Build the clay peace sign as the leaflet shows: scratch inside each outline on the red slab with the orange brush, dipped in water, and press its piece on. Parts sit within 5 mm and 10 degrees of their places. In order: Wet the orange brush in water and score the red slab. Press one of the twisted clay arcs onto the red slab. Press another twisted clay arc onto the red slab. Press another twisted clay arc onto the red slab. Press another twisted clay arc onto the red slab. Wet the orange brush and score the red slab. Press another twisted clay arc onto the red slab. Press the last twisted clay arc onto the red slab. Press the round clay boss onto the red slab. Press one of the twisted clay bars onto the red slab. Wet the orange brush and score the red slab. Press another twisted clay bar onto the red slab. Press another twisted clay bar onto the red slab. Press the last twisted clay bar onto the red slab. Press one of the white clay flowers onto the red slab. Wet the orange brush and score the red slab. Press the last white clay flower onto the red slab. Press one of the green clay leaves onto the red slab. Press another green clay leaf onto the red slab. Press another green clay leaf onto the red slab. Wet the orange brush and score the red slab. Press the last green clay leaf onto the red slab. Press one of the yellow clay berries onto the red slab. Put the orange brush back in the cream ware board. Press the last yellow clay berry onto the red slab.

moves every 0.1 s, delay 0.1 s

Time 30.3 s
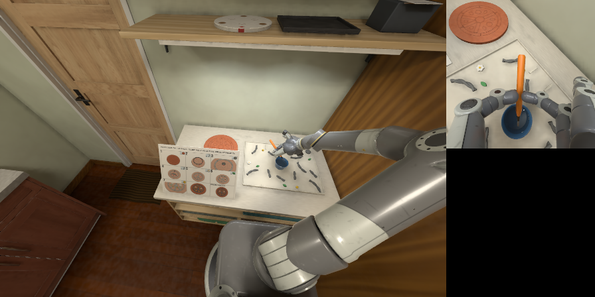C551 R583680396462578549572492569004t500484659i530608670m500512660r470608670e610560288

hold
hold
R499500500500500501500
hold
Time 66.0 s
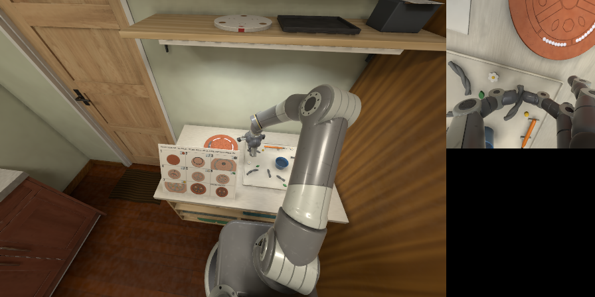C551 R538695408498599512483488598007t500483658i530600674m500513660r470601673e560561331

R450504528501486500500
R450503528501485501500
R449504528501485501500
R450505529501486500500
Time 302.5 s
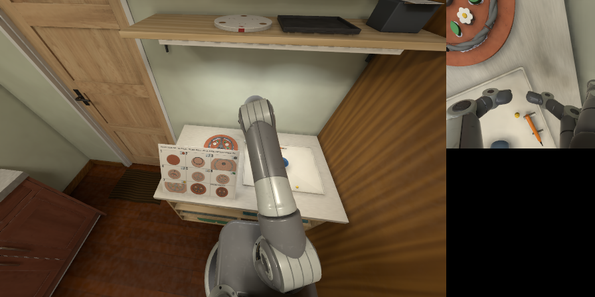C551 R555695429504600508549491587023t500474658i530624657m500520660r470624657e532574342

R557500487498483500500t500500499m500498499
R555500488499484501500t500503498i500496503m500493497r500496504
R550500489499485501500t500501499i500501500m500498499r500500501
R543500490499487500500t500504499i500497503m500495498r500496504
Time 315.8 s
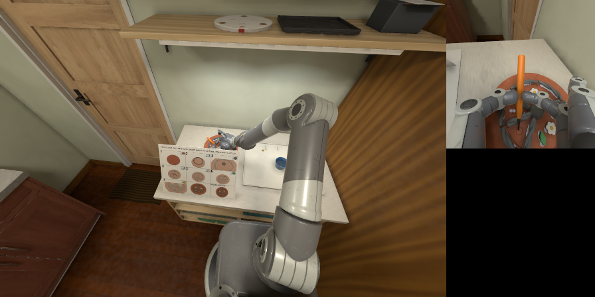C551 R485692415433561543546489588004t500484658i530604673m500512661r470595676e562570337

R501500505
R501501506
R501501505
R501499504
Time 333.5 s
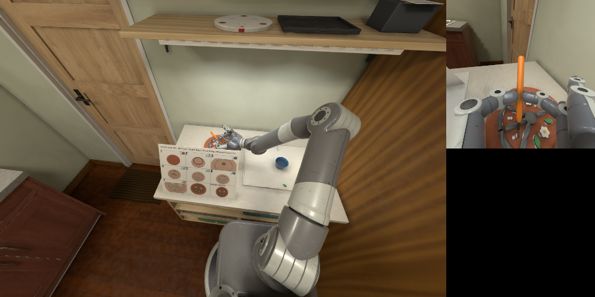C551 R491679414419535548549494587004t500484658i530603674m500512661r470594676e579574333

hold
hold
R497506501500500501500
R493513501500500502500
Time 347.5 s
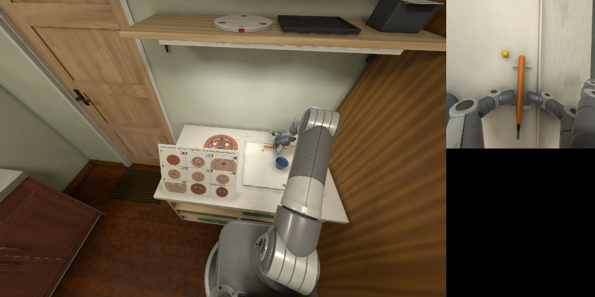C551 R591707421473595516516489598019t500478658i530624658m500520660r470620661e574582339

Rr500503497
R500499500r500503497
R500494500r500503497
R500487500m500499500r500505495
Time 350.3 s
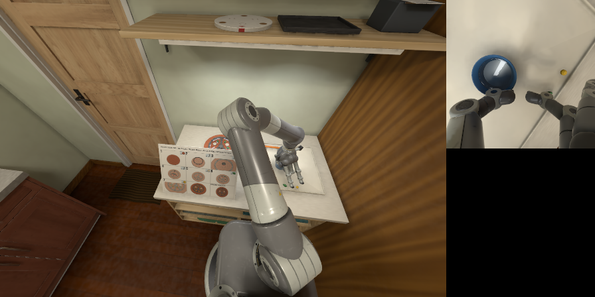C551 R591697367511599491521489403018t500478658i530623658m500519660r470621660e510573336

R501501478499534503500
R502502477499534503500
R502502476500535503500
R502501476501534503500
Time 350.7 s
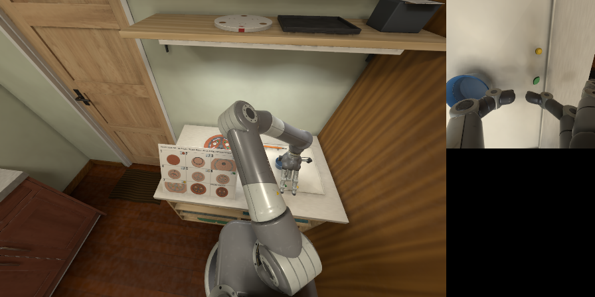C551 R591697357500599488468488406018t500478658i530623658m500519660r470621660e511577339

R501501477501532503500
R501501480501529502500
R501501485500521502500
R500501491500513501500
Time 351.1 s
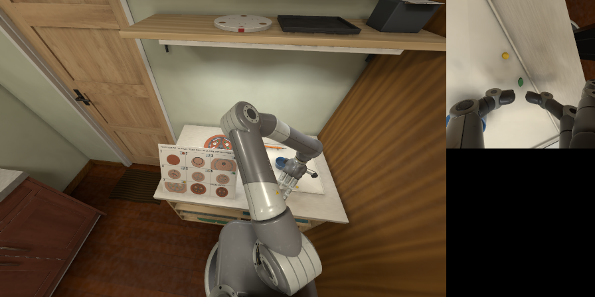C551 R591698348492599491432488427018t500478658i530623658m500519660r470621660e513578340

R500500496500506501500
hold
R500500500500500500500
hold
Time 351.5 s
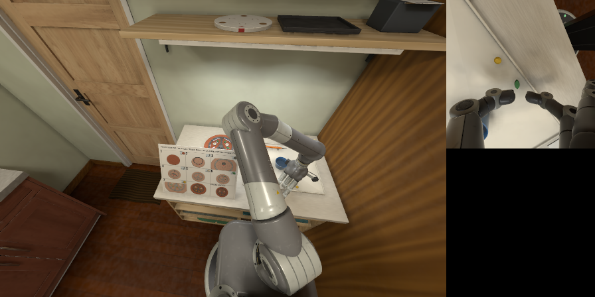C551 R591698347491599492428488432018t500478658i530623658m500519660r470621660e513578340

hold
R501505500500497500500
R501511501500495500500
R501518501500494500500
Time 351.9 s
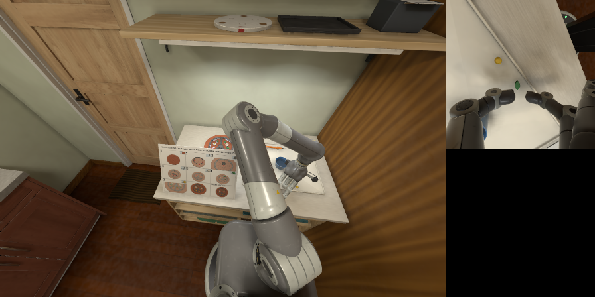C551 R591700348491599491431488429018t500478658i530623658m500519660r470621660e514580341

R501521501500495500500
R501516500500497500500
R500509500
R500503500
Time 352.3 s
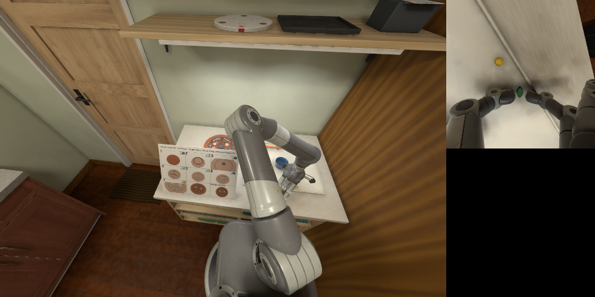C551 R591707348492599491435487425018t500478658i530623658m500519660r470621660e515584344

R500501500
hold
Rt500505500m500495500r500503497
hold
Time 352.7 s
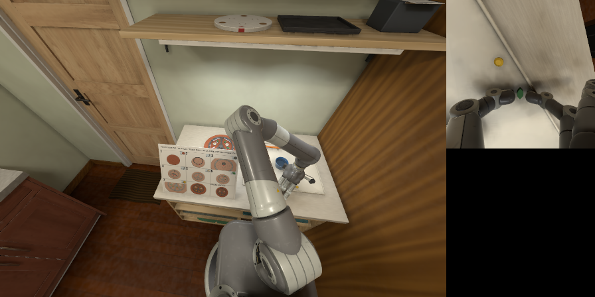C551 R591708348492599491435488425017t500479658i530623658m500518660r470621660e515584344

Rt500505500m500495500
Rt500504500m500495500
Rt500504500m500495500
Rm500495500
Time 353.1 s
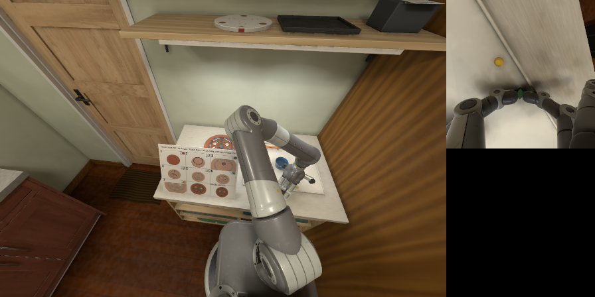C551 R591708348492599491435488425006t500484658i530623658m500513661r470620661e515584344

Rt500500499m500498499
Rt500501498i500499500m500495497r500502498
Rt500502498i500495504m500495496r500498502
Rt500504498i500493506m500494497r500495504
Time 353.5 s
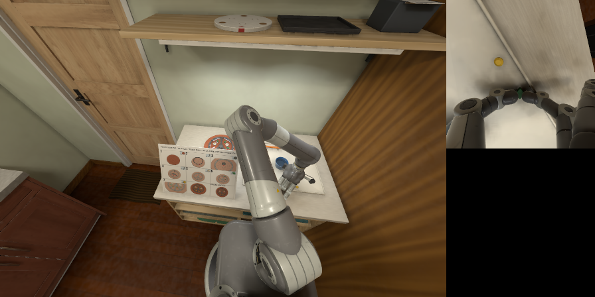C551 R591707348492599491435488425006t500483658i530619662m500512660r470619662e515584344

Ri500494504r500494504
Ri500496503r500495504
Rr500494504
Ri500494504r500493505
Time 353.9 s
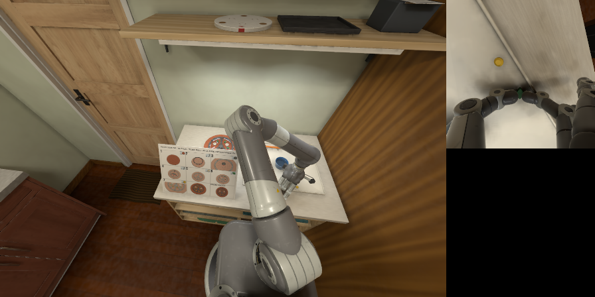C551 R591707348492599491435488425005t500484658i530613667m500512661r470613667e515584344

Ri500496503r500496503
Rr500496502
Ri500498501r500499500
R500496500i500501499r500501499
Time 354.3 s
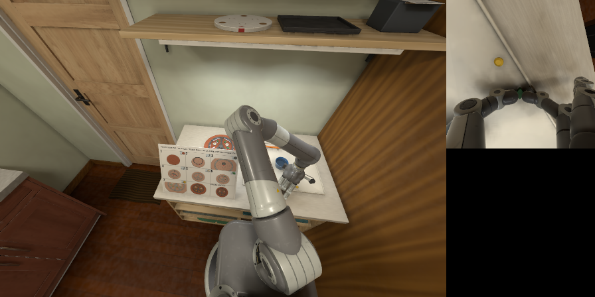C551 R591707348492599491435488425005t500484658i530609670m500512661r470607671e515584344

R500489500r500497501
R496481504500499500500i500499500r500495503
R490475510500498500500
R479480521500496500500i500496502r500495502
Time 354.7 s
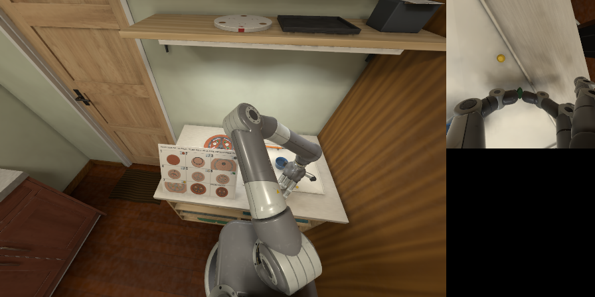C551 R589700350492599491436488424005t500484658i530607670m500512661r470604672e512579340

R468490534500492499500i500495503r500497501
R459498544500490499500
R455500547500490500500i500495502r500499500
R455500547501490500500
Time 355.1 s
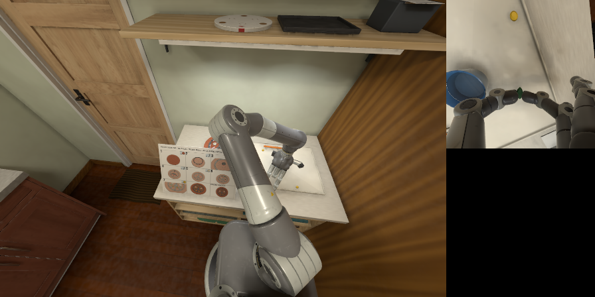C551 R573697368494599490446489417005t500484658i530602673m500512661r470600673e500579336

R456500547501490500500
R454500548501489500500
R454501548502489500500
R453501545502489500500
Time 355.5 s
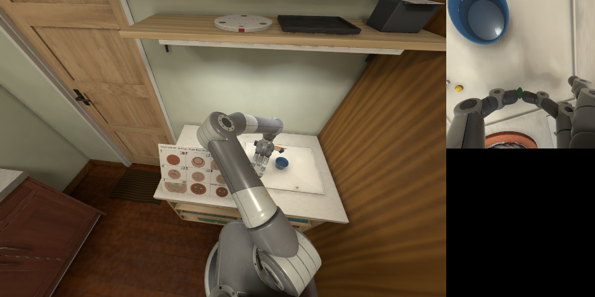C551 R553697389497599490460490409005t500484658i530600673m500512661r470599674e492584333

R451500541502489500500e486515498
R447501538502488500500
R444502533502487500500
R441502528502487501500
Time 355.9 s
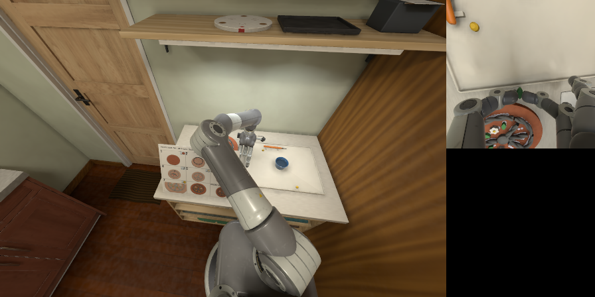C551 R530698406499600491478491403005t500484658i530600673m500512661r470599673e486591332

R439502523502487501500
R438502520502486500500
R437502519502486500500
R440502518502487501500
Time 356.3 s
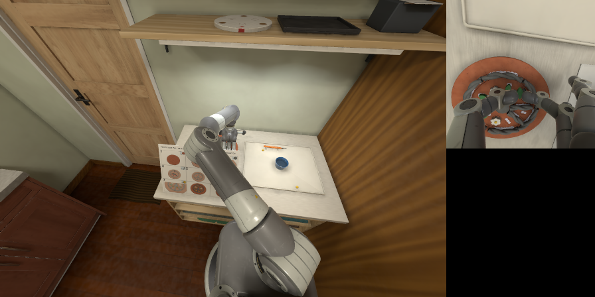C551 R502699416501600493499493400005t500484658i530600673m500512661r470599673e481596330

R446502516501488501500
R458502512501491501500
R472501508501494501500
R485500504501497501500
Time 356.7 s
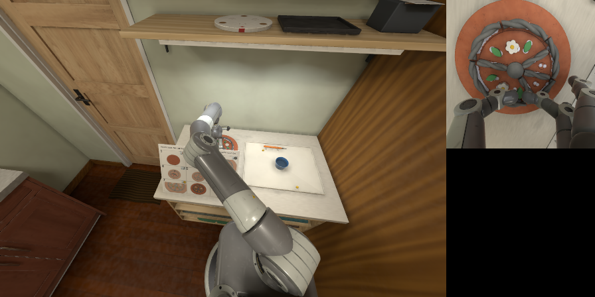C551 R483700421501600494513494401005t500484658i530600673m500512661r470599673e480602331

hold
hold
hold
hold
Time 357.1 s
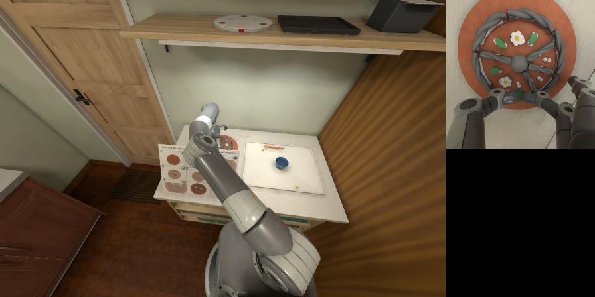C551 R482700422501600495514494401005t500484658i530600673m500512661r470599673e480602331

hold
R500504501500499500500
R501509501
R501511501500499500500
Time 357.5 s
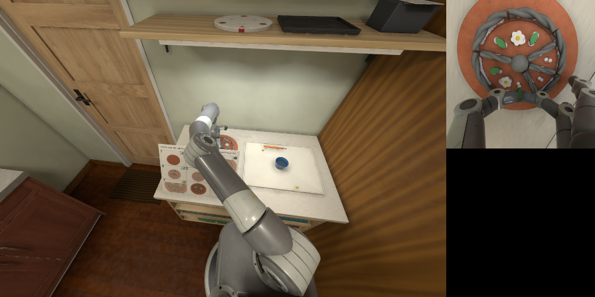C551 R482702422501600494515494401005t500484658i530600673m500512661r470599673e480603331

R501511500
R500508500
R500504500t500502499m500495497e498505499
Rt500501499m500498499
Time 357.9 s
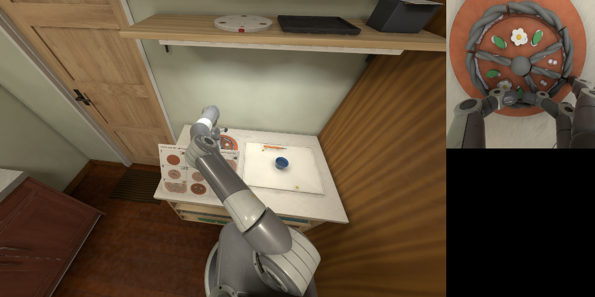C551 R482705422501600495515495401005t500483658i530600673m500512661r470599673e480606332

Rt500499500m500501500
R500500500t500498500m500503500
Rt500496500m500504500
Rt500498500i500508496m500504500r500508496
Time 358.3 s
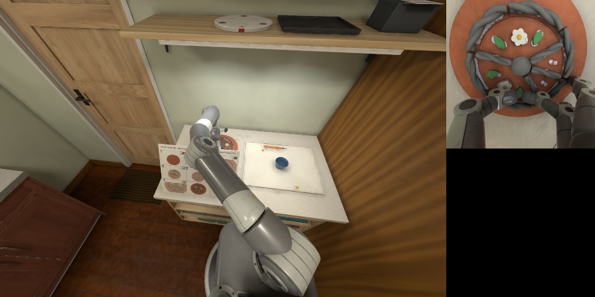C551 R482705422501600495515495401009t500482658i530600673m500514660r470599673e480606332

Ri500510495m500503500r500510494
Ri500509495m500503500
Rr500505497
hold
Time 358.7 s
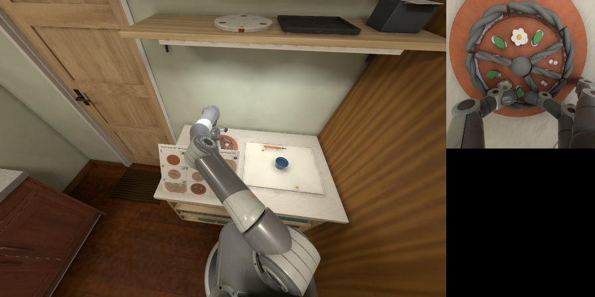C551 R482705422501600495515495401012t500481658i530610668m500516660r470609668e480606332

Rm500502501
hold
Rm500502501
Rt500496500i500503498m500507501r500503498
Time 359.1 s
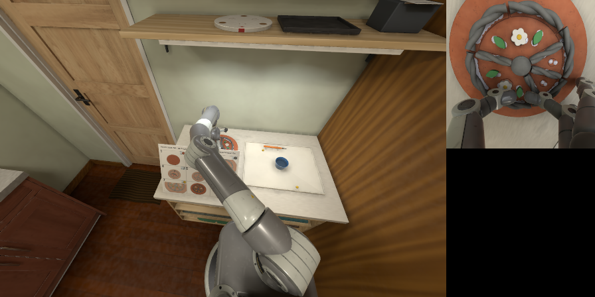C551 R482705422501600495515494401013t500481658i530610668m500517660r470610668e480606332

R500495499t500487501i500508494m500517501r500509494
R501489497t500481502i500511492m500528504r500510493
R502487492499500500500t500480510i500510492m500526514r500509493
R502489487497500499500t500482515i500507494m500512513r500507494
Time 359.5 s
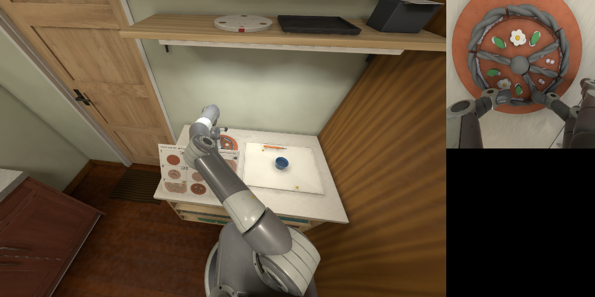C551 R482701420501600494515494401051t500466661i530620661m500540665r470619661e479603330

R502491485497500499500m500506511r500505496
R502492485497500499500i500503498m500500505
R502492484496500499500r500502499
R503493485496500499500
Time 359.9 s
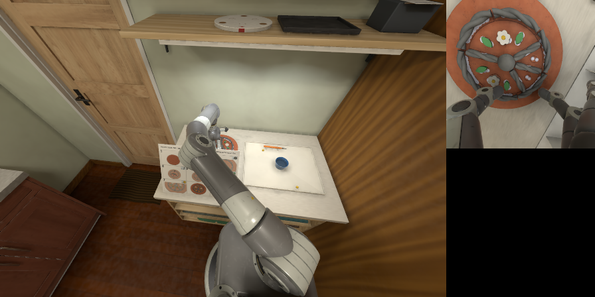C551 R483698413502599489515489402070t500453675i530625656m500546676r470624657e476598327

R502498489497500500500t500501499
R501503493498500500500t500499499
R500507497t500499500
R500507499
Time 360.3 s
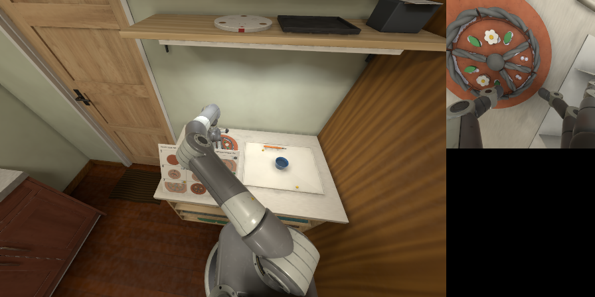C551 R484698410502599487515487402070t500453674i530625657m500546677r470625657e476597326

R500505500
hold
hold
Rt500499500
R501501499
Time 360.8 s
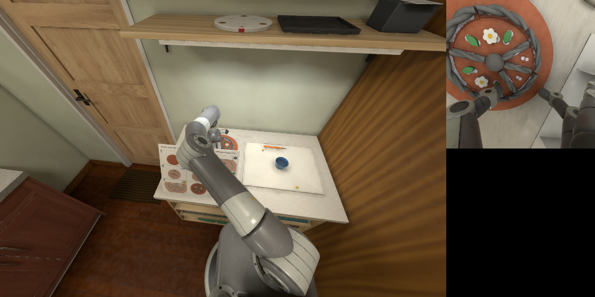C551 R484699410502599487515487402070t500453674i530625657m500546677r470625657e476598326

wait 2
R501494500
R503488500499499500500t500503495m500495494
R511488501500494500500t500509490m500488484
R522493502500489500500t500512484m500488484
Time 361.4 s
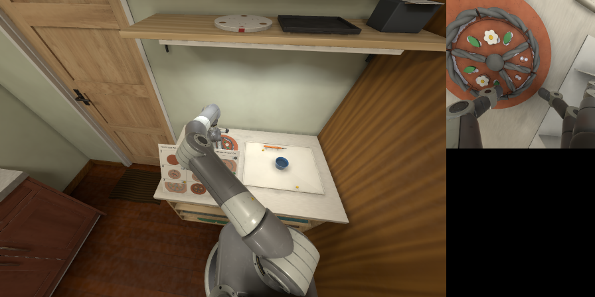C551 R485696410502599487517486402066t500454672i530625657m500543674r470625657e477595326

R536498503500482500500t500511487m500490489
R549501504500475500500t500507491m500491496
R558501504500470500500t500504496m500488499
R563501504500468500500t500502499m500489500e522487512
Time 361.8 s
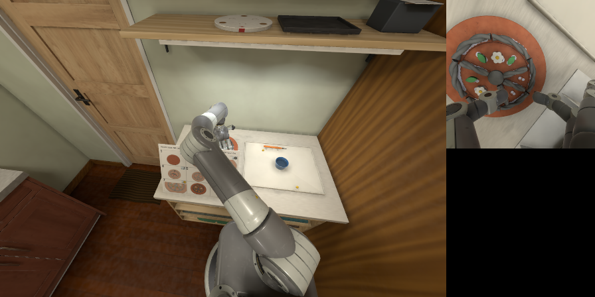C551 R503696411506599488547487413039t500467658i530625657m500529660r470625657e484589330

R564502505500468500500t500502501m500495500
R564502505501468500500t500505502m500497500
R564502504501468500500t500506501
R565502504500467500500
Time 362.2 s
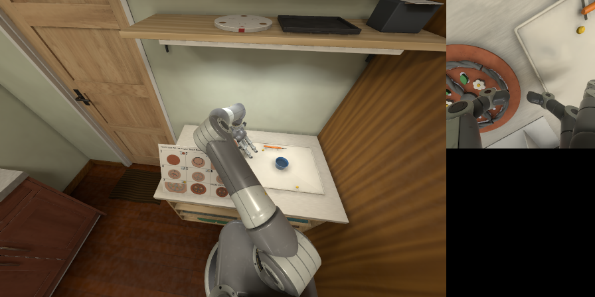C551 R531697413510599493583488446027t500470657i530625657m500521660r470625657e497583335

R564502505500467500500t500505500m500499500
R562501504501469500500t500504500
R555501503501473500500t500504500
R545500503501477500500t500500499m500497499
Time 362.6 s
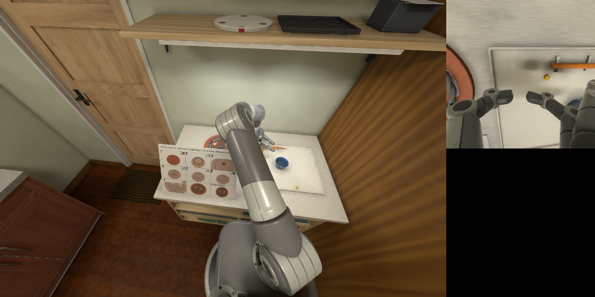C551 R559698415512599499599488492021t500475658i530625657m500520660r470625657e515578340

R531501502500484500500t500503498i500497503m500492497r500497503
R519500501500491499500t500501500i500499500m500498500r500499500
R509500501501496499500t500504499i500498502m500496498r500498502
Rt500501501i500502498m500505502r500502498
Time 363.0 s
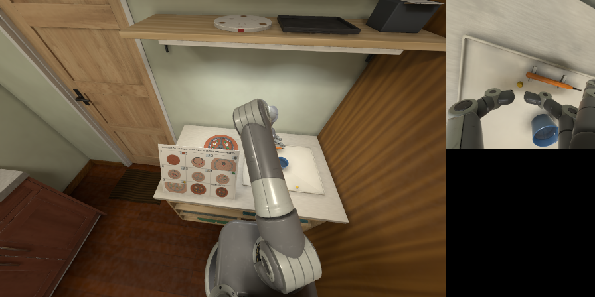C551 R571698416512599501598488514015t500477657i530622659m500515659r470622659e522576342

R500500500500500500500
Rm500504502
Ri500502498r500502498
hold
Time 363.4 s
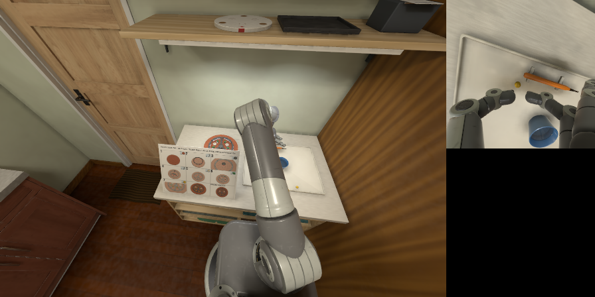C551 R571698416512599502598488514018t500478658i530622659m500519660r470622659e522576342

hold
R500506499500500501500
R500513499500500502500
R500518499500500503500
R500520500
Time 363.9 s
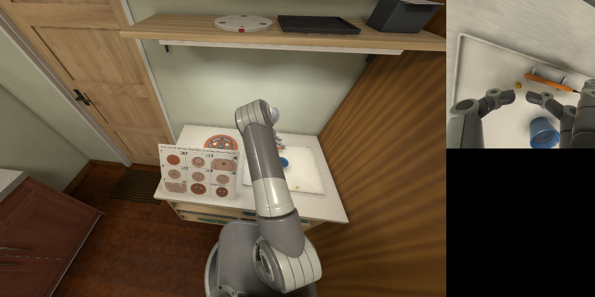C551 R571702416510599502598490514018t500478658i530622659m500519660r470622659e524579343

R501515500500500501500
R499509500
R499503500
hold
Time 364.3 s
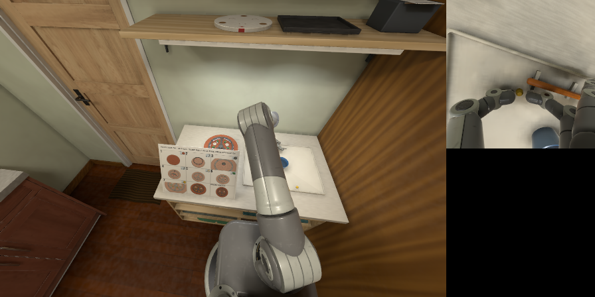C551 R571708416508600501599491514018t500478658i530622659m500519660r470622659e525581345

hold
Rt500505500i500502498m500496500
Rm500495500
Rt500505500m500495500
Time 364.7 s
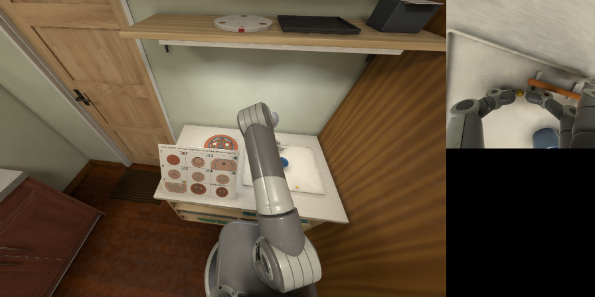C551 R571708416508600502599491514013t500481658i530622660m500517660r470622659e525581345

Rt500504500i500503497m500495500
Rt500503500m500495500
Rt500503500m500495500r500502498
Rt500500499i500503497m500498498
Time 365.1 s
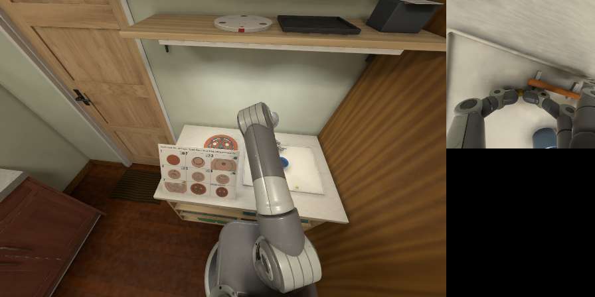C551 R571707416509600502599491514006t500484658i530621660m500513661r470622659e525581345

R500501500t500501498i500500499m500495496r500499501
Ri500496503r500495504
Rt500503498i500495504m500494497r500493505
Ri500496503r500493505
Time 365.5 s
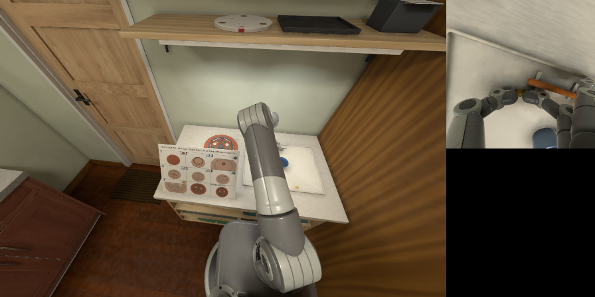C551 R571708416508600502599491514007t500483658i530614666m500513660r470617663e525581345

Ri500498501m500495498r500492505
Ri500499500r500492505
Ri500501499r500492505
Ri500503498r500492505
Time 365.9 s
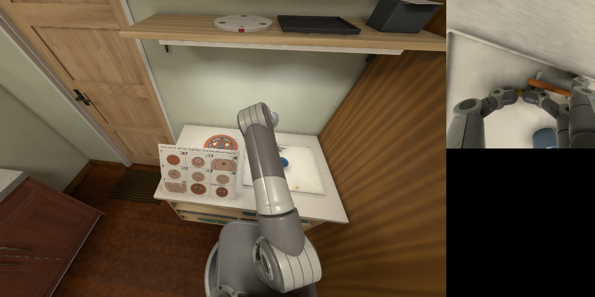C551 R571708416508600502599491514007t500483658i530607671m500513660r470608669e525581345

R500499500r500492504
R500492500
R498484500
R487480499
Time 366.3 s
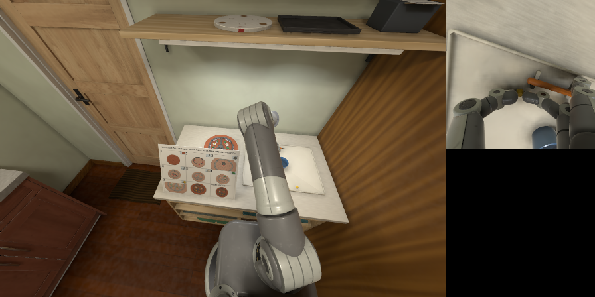C551 R571704416508600502599491514007t500483658i530609670m500513660r470600673e525579343

R473482498
R455489497
R442497496499499500500e463497488
R435500497e461500487
